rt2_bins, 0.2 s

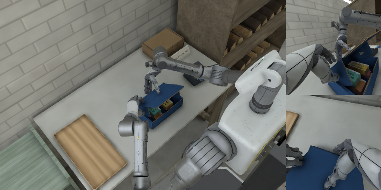R 617 -2 916, -60 42 -68, 75 1 -66, 104, tips 8 -12 132, 25 112 135, 6 113 135, -11 113 131. L 568 114 936, 12 -60 -79, -78 44 -45, 43, tips 14 -20 134, 25 -78 135, 6 -81 136, -11 -82 131. Base. Camera -86 624 2173, 46 -37 -81, -67 -74 -4

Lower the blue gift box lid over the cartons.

0 124 129 123 128 115 128 0 128 128 128 128 128 128 128 128 128 128 128 128 121 150 134 132 131 123 126 127 133 128 128 121 128 128 123 128 128 124 128 128 128 128
